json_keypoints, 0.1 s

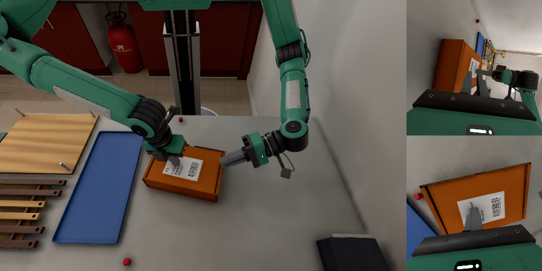R 581 -23 86, 5 20 -98, 29 93 20, 0. L 613 128 121, 15 -92 -37, -8 -38 92, 12. Base. Camera 868 49 619, -58 4 -81, 6 100 0
{"right": {"points": [575.1, -46.8, 203.4, 578.2, -32.6, 83.9, 584.0, -13.9, 87.9]}, "left": {"points": [595.0, 238.6, 165.2, 611.2, 122.2, 135.9, 613.8, 134.5, 106.2]}, "base": [0.0, 0.0, 0.000]}

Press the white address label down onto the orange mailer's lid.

{"right": {"points": [580.1, -30.6, 212.5, 583.3, -16.1, 93.0, 589.2, 2.6, 97.1]}, "left": {"points": [596.2, 222.0, 205.0, 610.9, 115.6, 149.1, 612.4, 134.5, 122.9]}}
